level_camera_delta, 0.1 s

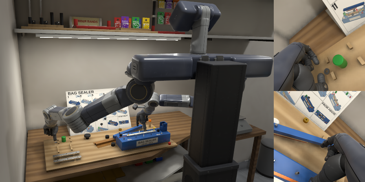R 45 575 1327, 1 100 -3, -43 3 90, 64, tips 15 -7 124, 15 100 125, 6 44 75, -10 40 66, -21 39 59. L -467 622 1224, 0 100 0, 43 0 -90, 12, tips 17 -28 106, 17 -66 108, 6 -44 74, -10 -41 66, -22 -39 59. Base. Camera 657, 1 25 97, 100 -3 0

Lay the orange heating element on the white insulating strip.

R493501497500500500499t501502500i500500500m500500500r500500500l501500501 L500500500t500500500i500500500m500500500r500500500l500500500 B500500500
